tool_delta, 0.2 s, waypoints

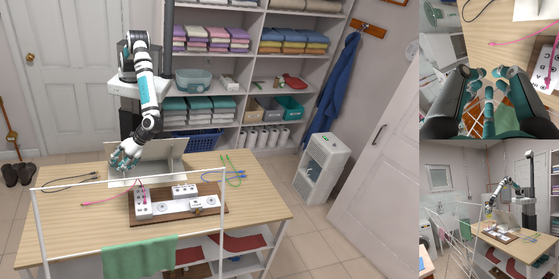R -305 849 943, -56 80 -21, 68 31 -66, 29, tips 0 -22 147, 21 -7 147, 13 18 147, -13 18 147, -22 -7 147. Base. Camera 1096, 7 57 82, 99 -12 0

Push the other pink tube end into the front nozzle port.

R507483569502499444501t500500501i500500500m500500500r500500500l500500500 B500500500
